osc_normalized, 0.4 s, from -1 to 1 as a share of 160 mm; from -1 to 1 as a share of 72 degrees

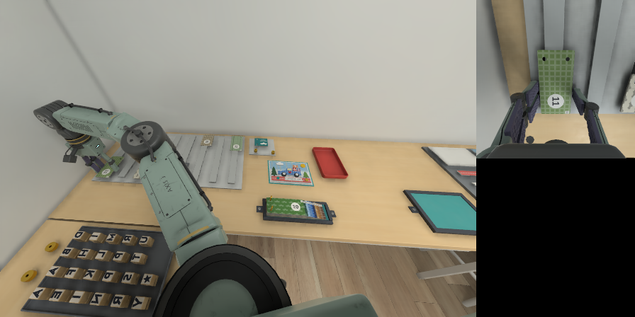R 755 441 828, 0 0 -100, -25 -97 0, 60. Base. Head -11 47. Camera 235 -15 1334, 67 -13 -73, -19 -98 0

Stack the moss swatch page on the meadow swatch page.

[0.000, 0.000, 0.000, 0.000, 0.000, 0.000, 0.20, 0.000, 0.000, 0.000, 0.000, 0.000]
